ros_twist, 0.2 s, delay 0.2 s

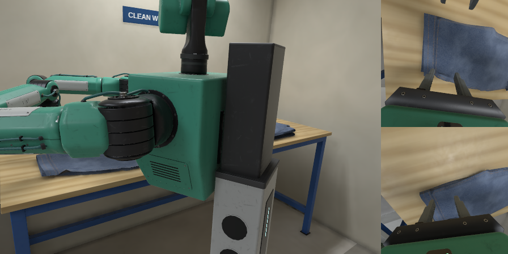R 734 -42 913, -22 -8 -97, -49 -85 18, 49. L 591 40 914, 5 -22 -97, -49 -85 17, 50. Base. Camera -277 651 1248, 44 -86 -25, -88 -47 5

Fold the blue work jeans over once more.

right_twist: {linear: {x: 0.013, y: -0.021, z: -0.012}, angular: {x: 0.02, y: 0.01, z: 0.00}}
right_gripper: {position: 0.049}
left_twist: {linear: {x: 0.014, y: -0.021, z: -0.008}, angular: {x: 0.02, y: 0.01, z: 0.00}}
left_gripper: {position: 0.050}
cmd_vel: {linear: {x: 0.002, y: -0.004}, angular: {z: 0.00}}
